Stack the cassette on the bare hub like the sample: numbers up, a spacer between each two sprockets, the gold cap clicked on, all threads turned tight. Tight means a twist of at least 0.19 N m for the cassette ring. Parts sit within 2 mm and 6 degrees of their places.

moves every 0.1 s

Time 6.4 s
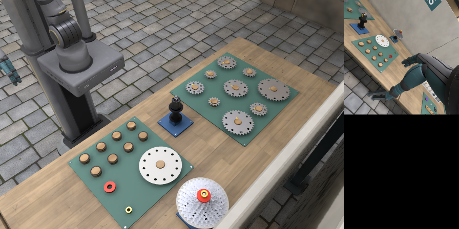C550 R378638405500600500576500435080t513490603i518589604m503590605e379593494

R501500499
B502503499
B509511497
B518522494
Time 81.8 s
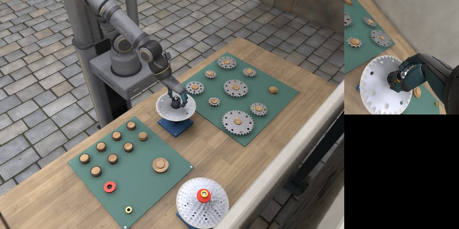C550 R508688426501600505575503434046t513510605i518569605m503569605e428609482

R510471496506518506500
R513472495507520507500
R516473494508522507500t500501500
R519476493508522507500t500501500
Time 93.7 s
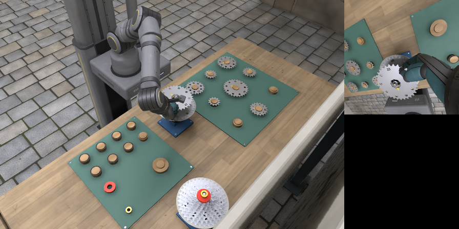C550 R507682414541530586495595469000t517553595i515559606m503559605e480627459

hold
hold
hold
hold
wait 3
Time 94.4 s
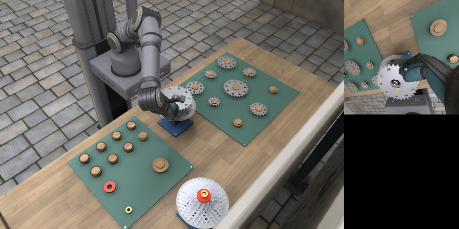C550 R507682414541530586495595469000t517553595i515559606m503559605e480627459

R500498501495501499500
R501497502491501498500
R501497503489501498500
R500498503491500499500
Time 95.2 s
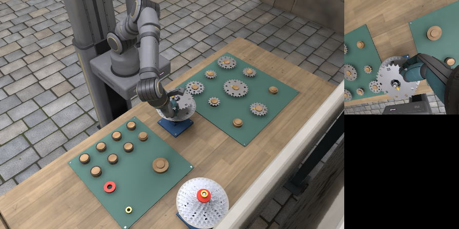C550 R507682415542540581496590457000t517553595i515559606m503559605e480622465

R500503496505500500500
R500504497508500500500
R500505497510500500500
R499505498510500500500
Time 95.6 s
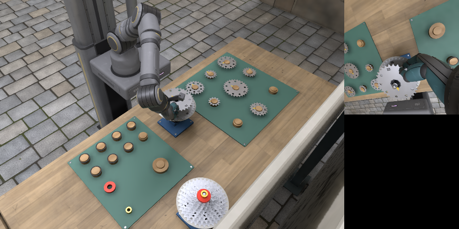C550 R507684414542533584496594465000t517553595i515559606m503559605e480625461

R500504499
hold
hold
hold
hold
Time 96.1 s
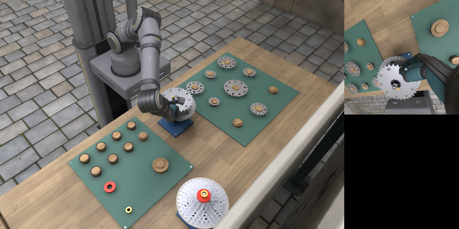C550 R508684414542530586496595469000t517553595i515559606m503559605e480627459

hold
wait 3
R499501500
R499503500499501500500
R499504501496501500500
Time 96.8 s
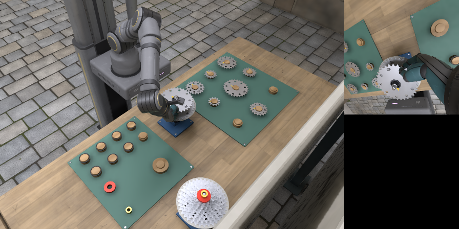C550 R507685414543530585496595468000t517553595i515559606m503559605e480627459

R500504501494500499500
R500504502492500499500
R500503502491500500500
R499502502493500500500e503493511
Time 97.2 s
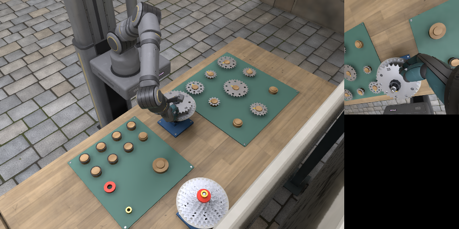C550 R507687414543538582497591460000t517553595i515559606m503559605e480624462

R500500501
hold
hold
hold
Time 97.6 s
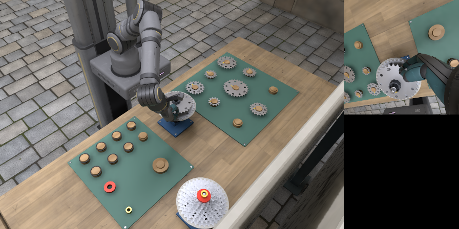C550 R507687414543540581497590458000t517553595i515559606m503559605e481624464

Rt498490506i503499500m501503500
Rt494472511i505498499m502506500
Rt493467511m502507499
Rt494469507i504497498m501503500
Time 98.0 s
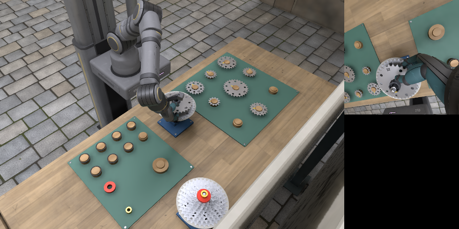C550 R507687415543539581497591458021t512528605i520560605m505564605e481624464

Rt499494501i501496498m499499500
Rt501508499i498495499m499497501
Rt502514498i495495500m499497500
Rt502510498i495494500
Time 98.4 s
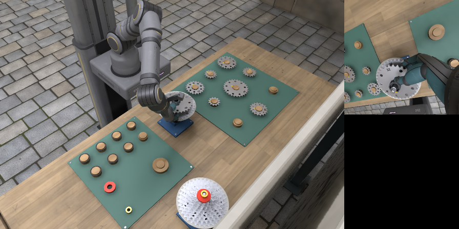C550 R507687414543539581497591458019t512529605i519559605m504562605e481624464

Ri495494501
Rt501503499i496494500
Ri499494500
Ri502495498
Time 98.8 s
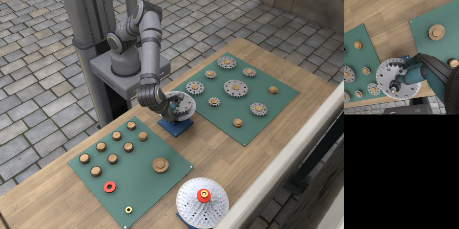C550 R508687414543539581497591458012t513534604i514558606m503561605e481624464

Ri505499499
Ri505503499
R500499500497500503500i506504499
R502500499492501509500i505503498
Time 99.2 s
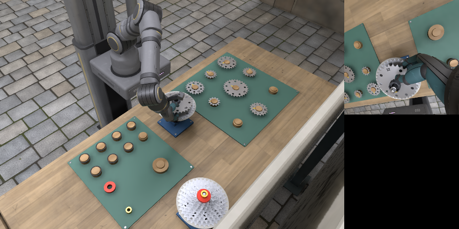C550 R507687414542541581495590457014t513535604i521561605m503561605e481624464

R503501498487501515500i502500498
R503501497484502518500i498498500
R502502495482502519500i496497501
R502504493481502517500
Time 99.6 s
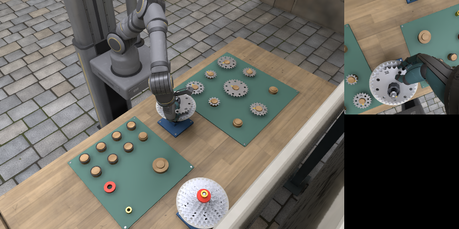C550 R508688413534562571478578442013t513535604i519560605m503561605e484621471

R501505492479501515500i498498501
R500504491478501513500i498498500
R500503493477500511500i498498500
R501502495476500511500i499499500m500499500
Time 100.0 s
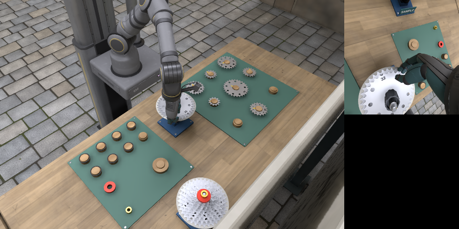C550 R508690410524582553467558425012t513535604i517558605m503561605e486619479

R501503498479500510500e507495532
R501502500483500508500i501501500
R500499499488500505500
R499494495
